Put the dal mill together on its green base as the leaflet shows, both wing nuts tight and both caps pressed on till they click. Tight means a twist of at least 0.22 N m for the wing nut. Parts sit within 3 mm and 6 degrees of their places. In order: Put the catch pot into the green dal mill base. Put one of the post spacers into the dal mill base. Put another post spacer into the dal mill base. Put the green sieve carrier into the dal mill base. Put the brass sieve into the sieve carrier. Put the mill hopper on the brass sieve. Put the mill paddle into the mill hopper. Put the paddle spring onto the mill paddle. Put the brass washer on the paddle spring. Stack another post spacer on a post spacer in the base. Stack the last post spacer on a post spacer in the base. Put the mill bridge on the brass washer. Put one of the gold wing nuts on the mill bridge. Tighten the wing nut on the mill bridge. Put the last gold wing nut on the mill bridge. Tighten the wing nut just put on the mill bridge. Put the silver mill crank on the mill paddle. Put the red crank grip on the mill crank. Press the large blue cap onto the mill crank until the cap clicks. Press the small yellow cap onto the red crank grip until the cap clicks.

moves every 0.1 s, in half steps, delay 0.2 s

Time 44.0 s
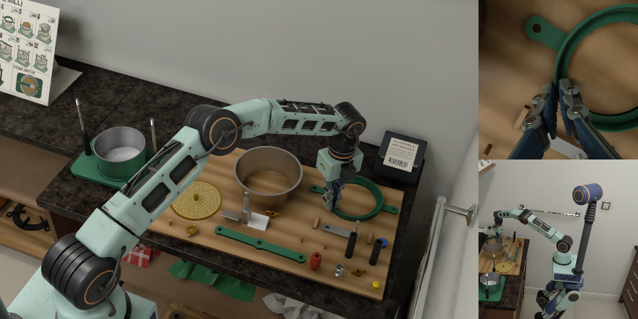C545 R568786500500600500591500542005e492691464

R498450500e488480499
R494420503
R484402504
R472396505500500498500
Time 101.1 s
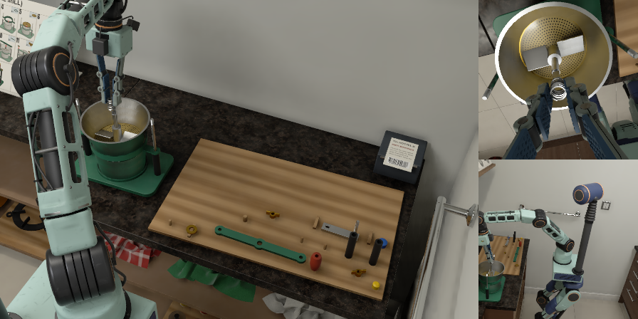C545 R426731539493598479593499464019e416661467

hold
hold
hold
R500498500
R502496500502500502500
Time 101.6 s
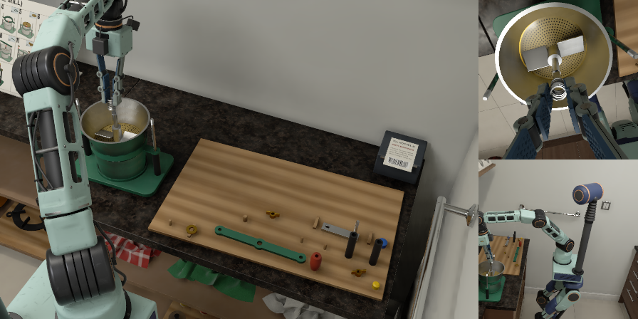C545 R426731539493597479593499464019e416661467

hold
R502502498
R500508500
R500510500
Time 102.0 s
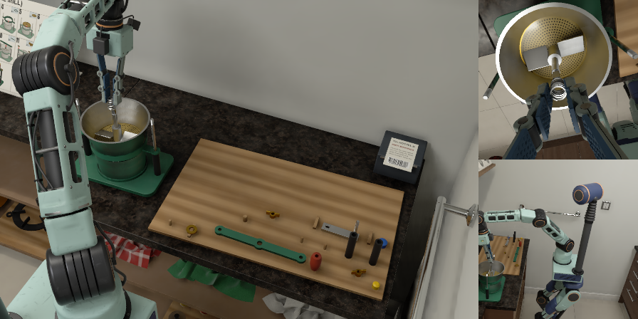C545 R426731539492598480593500464019e417661467

R500514500
R500500500
hold
hold
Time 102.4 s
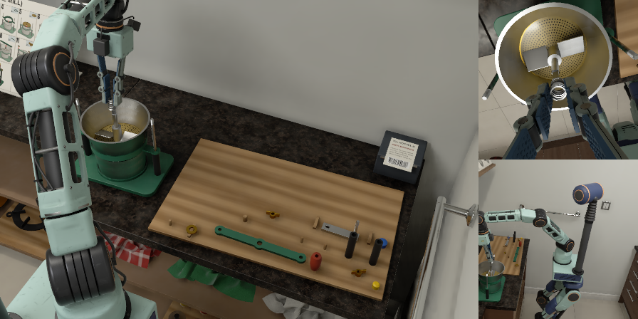C545 R427731539492598480593500464019e417660467

R500500500
hold
hold
hold
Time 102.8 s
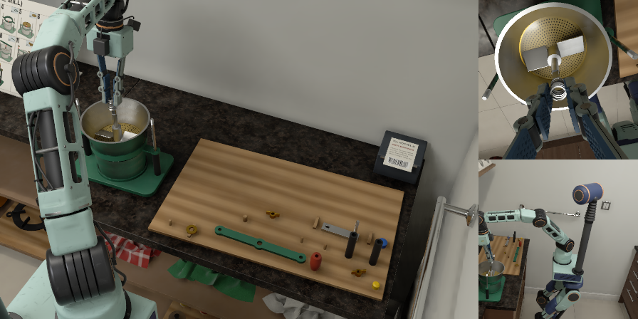C545 R427731539492598480593500464019e417660467

R498498500
R498496502
R498500502
R500506500498500500500
R500510500
R500512500
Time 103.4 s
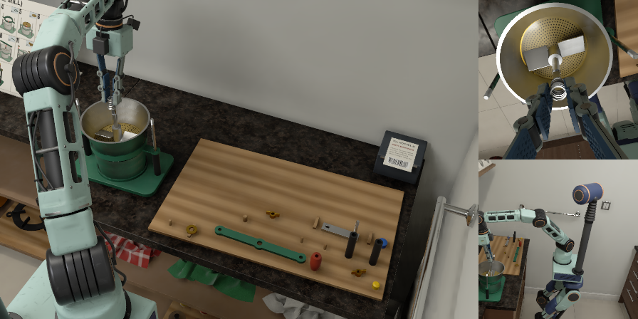C545 R426731539492598480593500464019e417661467

R500516500
R500500502
hold
hold
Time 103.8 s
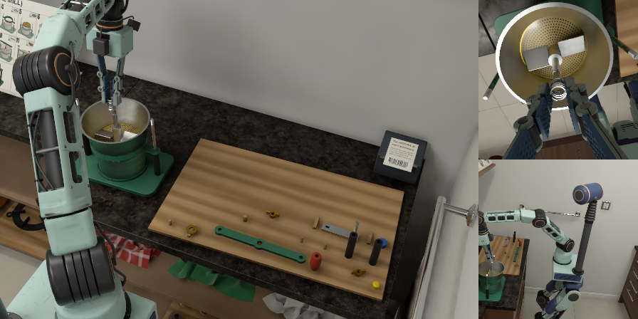C545 R426731539492598479593500464019e417661467

R500500498
hold
hold
R500496498502500500500
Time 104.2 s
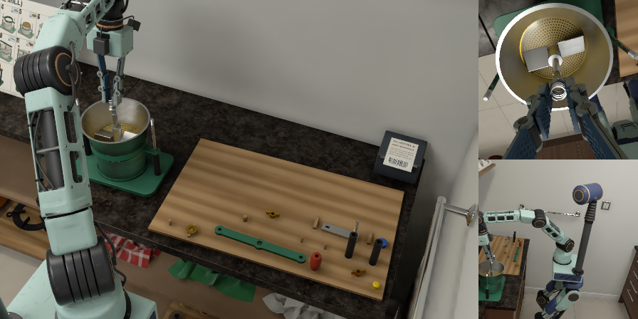C545 R426731539492597479593500464019e417661468

R500492498506500497500
R500488498515500494500
R500488496521498491500
R499492494525498491500
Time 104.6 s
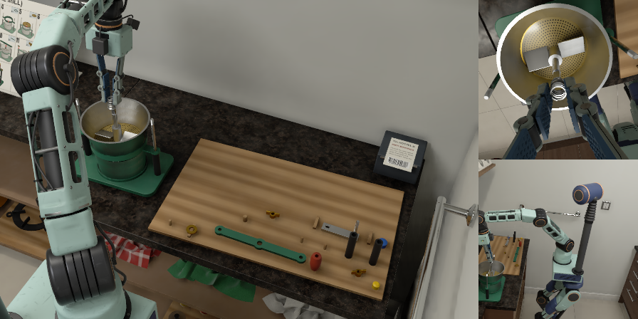C545 R426730539493598482593500464019e416660466

R500496498523500491500
R500498498515500494500
R500500500
hold
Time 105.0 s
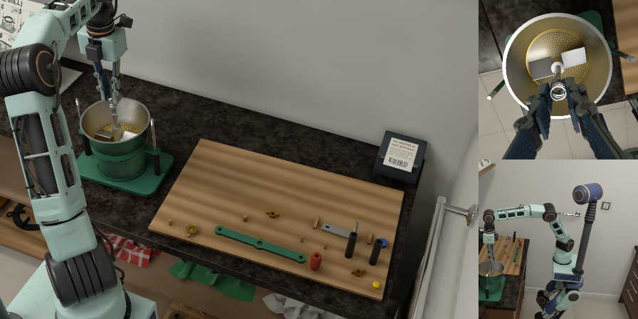C545 R426729538499600499593500464019e413650454

hold
hold
R500502500
R500506502498500500500
R500506502
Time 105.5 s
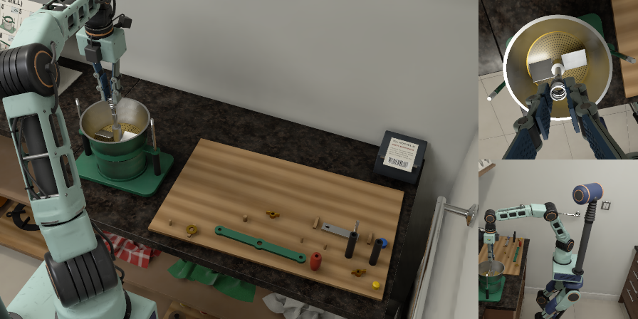C545 R426729538500600500594500465019e413649452

R498506502498500498500
R498508500
R500510500
R502510500
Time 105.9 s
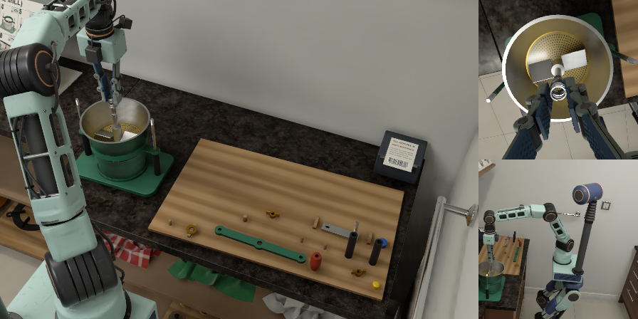C545 R426730539500600499594499465019e413650453

R500508500
R500510500
R500510500
R500510500
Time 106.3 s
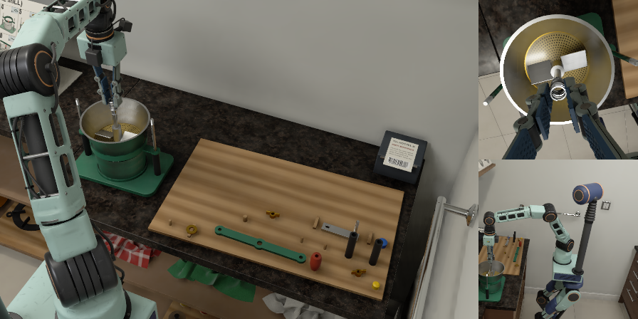C545 R426732539500600499594499465019e413650453

R500510500
R500510500
R500510500
R500510500
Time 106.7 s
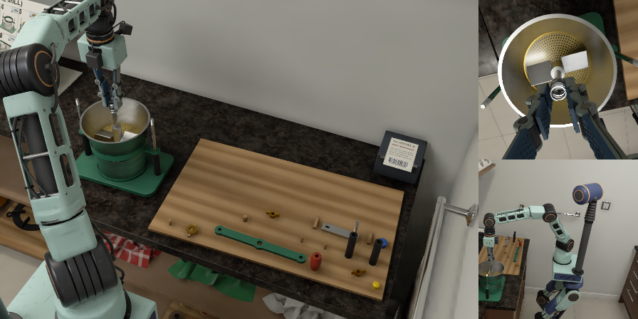C545 R426735539501600499594499465019e412651454

R500510500
hold
hold
hold
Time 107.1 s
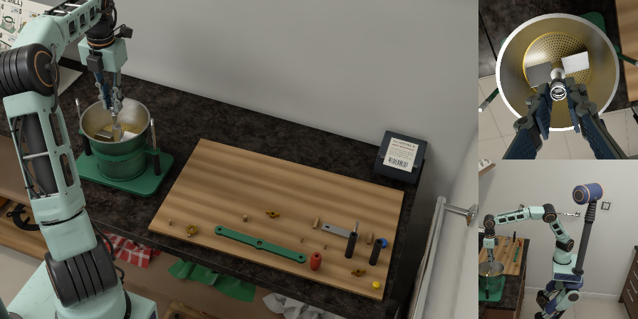C545 R426737539501600499594499465019e412651454

R500518500
R500538500
R500544500500500502500
R500536500
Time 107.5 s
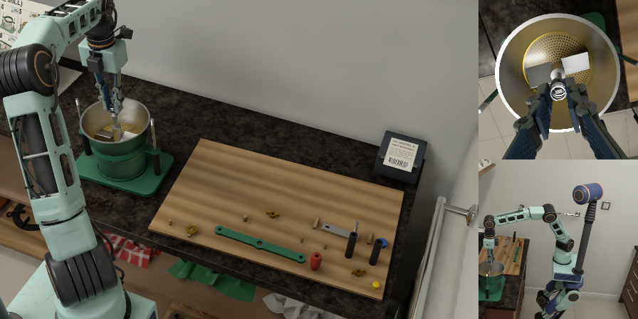C545 R426738539500600499593499465019e412651454

R500524498
R500516498
R500508498
hold
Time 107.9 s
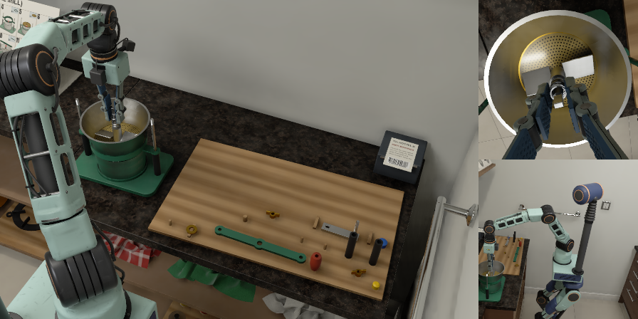C545 R426746539500600499593500464019e412653456

hold
R500500502500500500515
R500500502500500500513
R500500500
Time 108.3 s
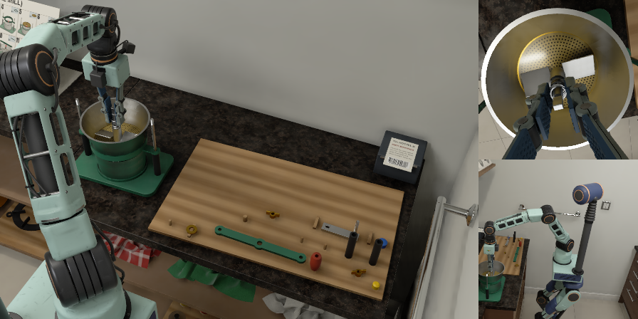C545 R426747538500600499593500465019e412653456

hold
hold
hold
R500488500
R500466500e495496495
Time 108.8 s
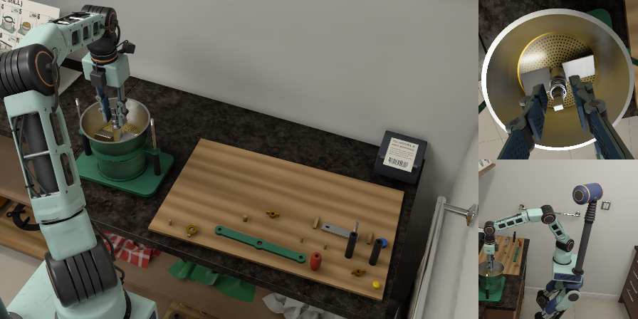C545 R426747538500600499593500465032e412653456

R502440498
R505418493
R519420478
R539442457
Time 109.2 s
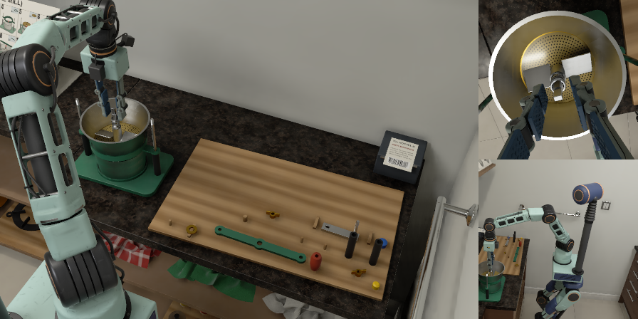C545 R426740538500600499594500465032e411651454

R553482441500500500509
R559526437
R559554437
R557562437
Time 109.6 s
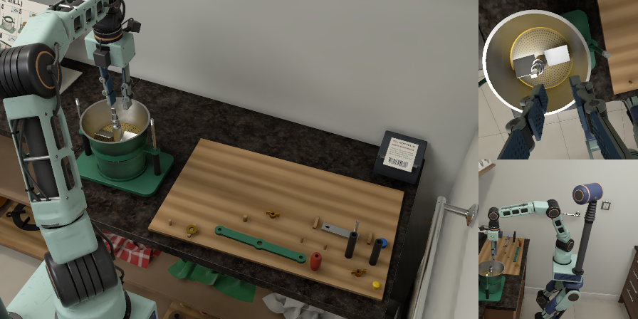C545 R434728530499600500593500464033e417644445

R559560435
R559558437
R557558437e512492484
R557558437
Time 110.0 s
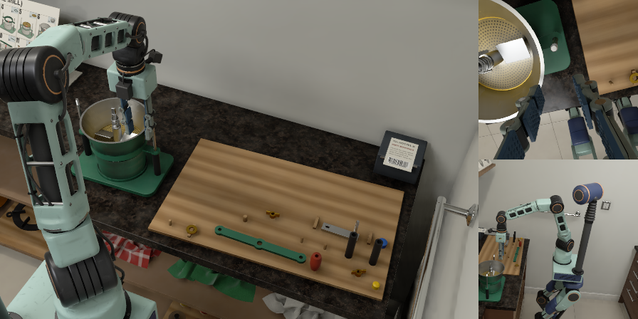C545 R447741516499600500593501465041e422640438

R557560435
R559560435
R559560435
R557560437
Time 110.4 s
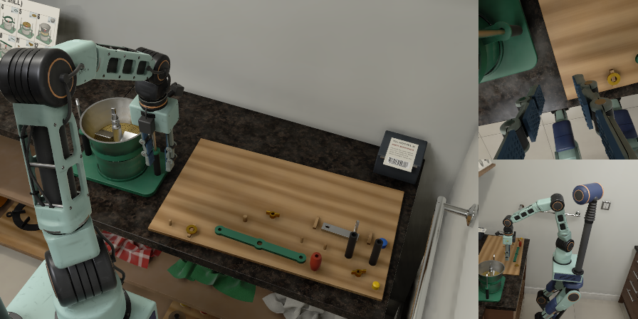C545 R459754502499600500593501464041e426638435

R553560441
R546564448
R534562462
R523556473
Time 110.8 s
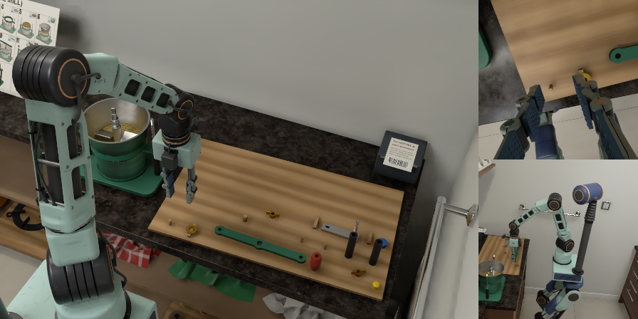C545 R472768488499600500593501464041e431639438

R512542484
R505528495
R500516500
R500506500
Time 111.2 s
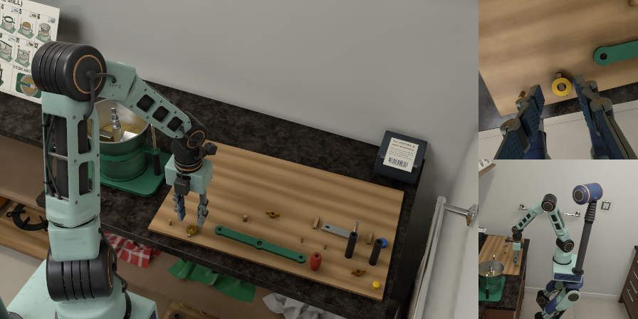C545 R478780482500600500593500464041e435642445

hold
hold
R499506492
R498514486502500500500
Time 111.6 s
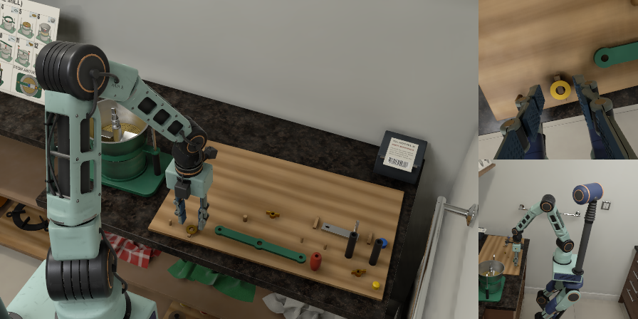C545 R478782482500600500593500464041e436643447

R499518490
R498516498
R500512500
R500508500
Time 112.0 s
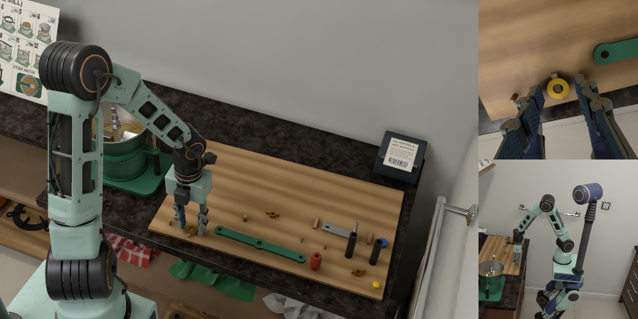C545 R477785480500600501593500464041e437644447

hold
hold
R500500500500500500460
hold
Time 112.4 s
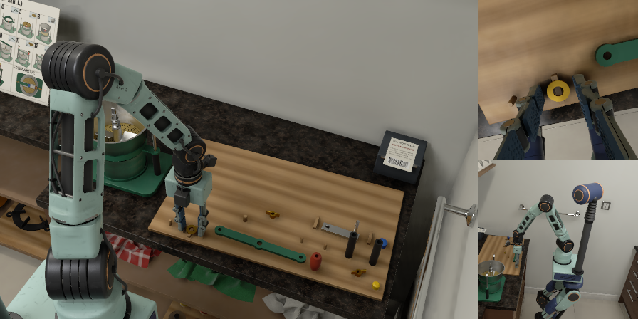C545 R477786480500600500593500464041e437644449

hold
hold
hold
hold
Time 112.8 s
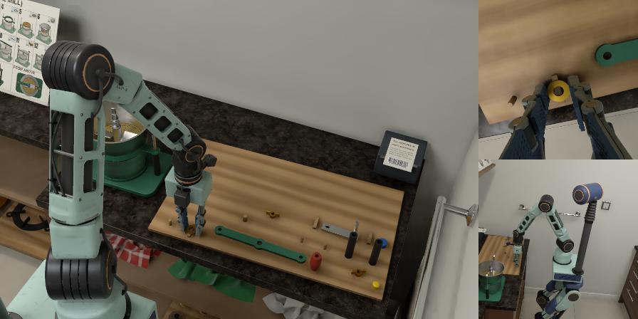C545 R477786480500600501593500464027e437644449

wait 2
R498478500e484492486
R496454502
R488432514
R479418527
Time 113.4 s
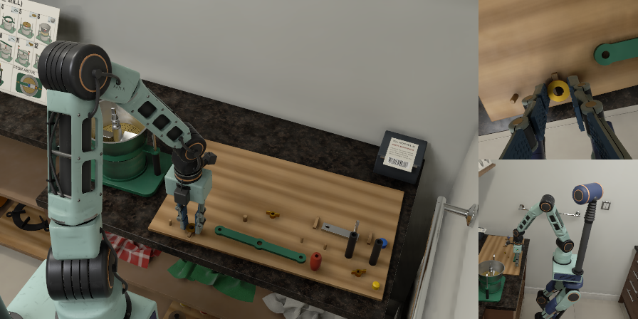C545 R477783480500600501593500464027e436644448

R467416542
R456422552
R449430558
R445436563
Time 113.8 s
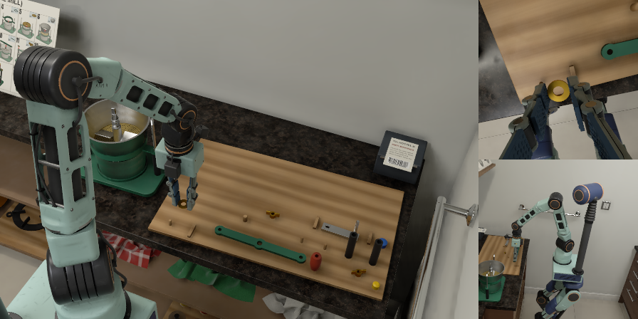C545 R471766487500600501593500464027e431638436

R444442567
R440444570
R438448570e472508519
R440452570
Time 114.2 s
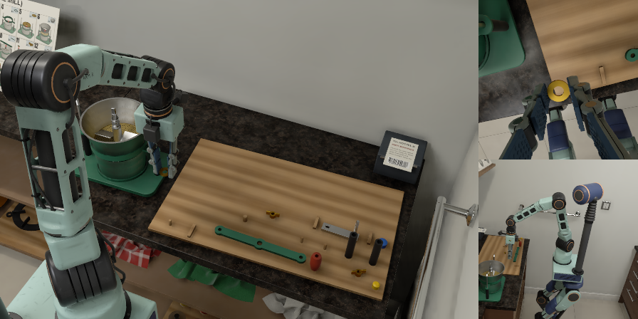C545 R460752500500600500593500464027e427637432

R438454572
R438454572
R438456572
R440458572
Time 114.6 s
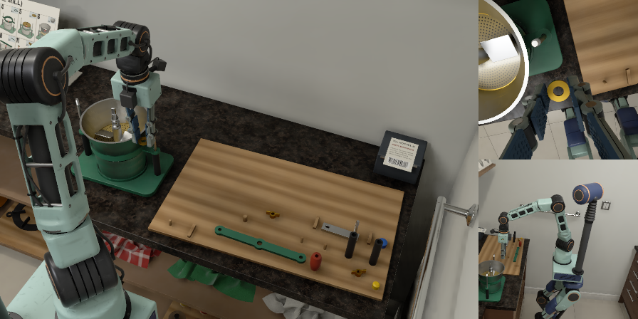C545 R446741516500600500593500464027e421639437

R442466569
R445474563
R454490552
R465502540
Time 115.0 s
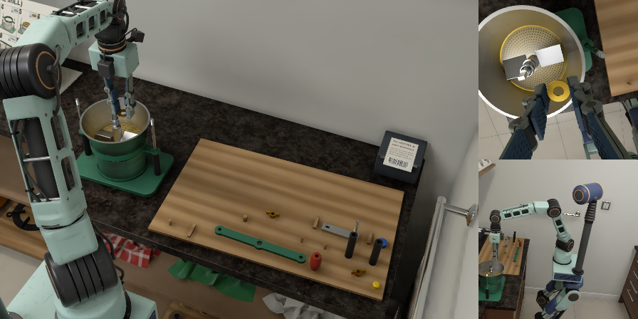C545 R433732531500600500593500465027e416644445

R479512525
R493514511500502500500
hold
R500502502
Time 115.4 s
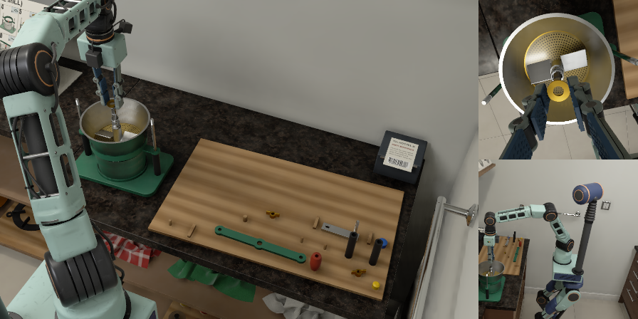C545 R426733538500600500593500465027e413649452

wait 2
R500502500
R500504498500500502500
R500506498
R500506500e494504503
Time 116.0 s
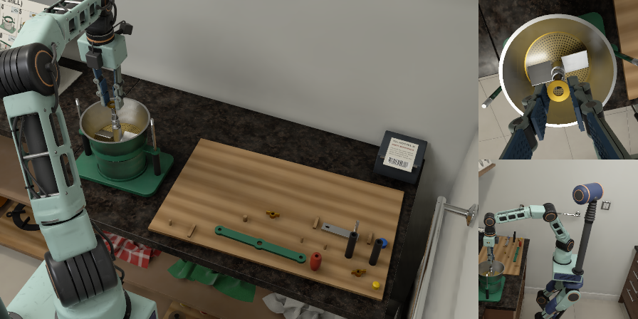C545 R426734539500600500593500464027e413650453

R500508500
R498510500
R500510500
R500510500
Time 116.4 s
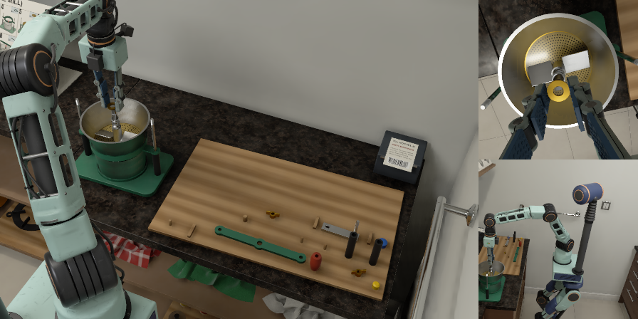C545 R426735539499600500593501464027e412650453

R500512500
R500512500
R500510500
R500510500
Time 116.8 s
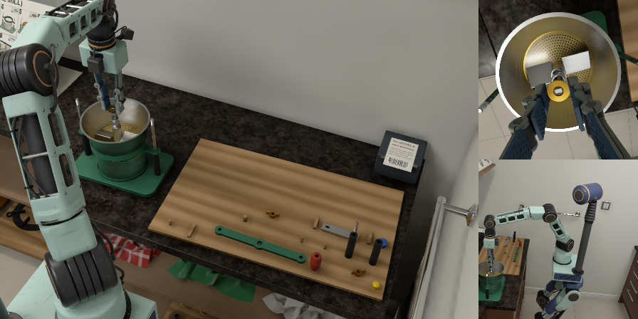C545 R426738538499600500593501464027e412651454

R500510500
R500510500
R500510500
R500510500
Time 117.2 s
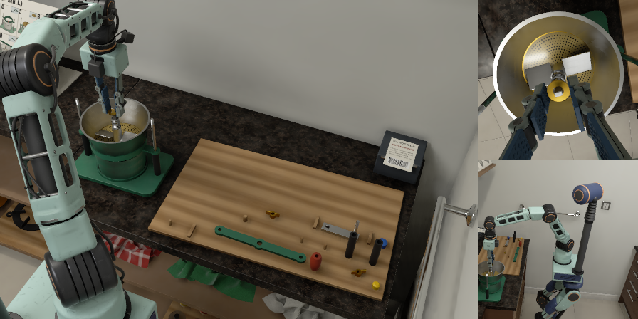C545 R426740538499600500593501464027e412651454

R500500500
hold
hold
hold
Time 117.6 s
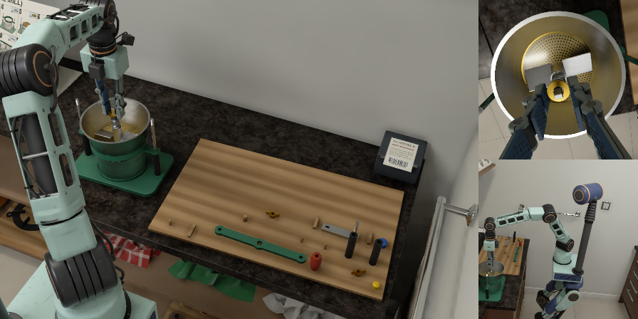C545 R426741538499600500593501464027e412651455

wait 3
R500498500498500500500
R500496500
R500498500498500502500
R500504500
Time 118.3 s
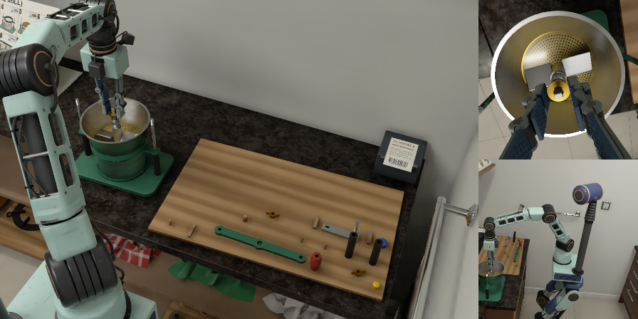C545 R426741538499600499593500464027e412652455

R500508500
R500510500
R500514500
R500500502
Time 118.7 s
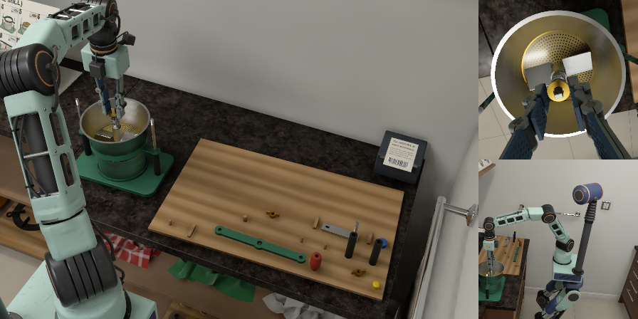C545 R426741538498600499593501464027e412652455

R500498500
hold
hold
hold
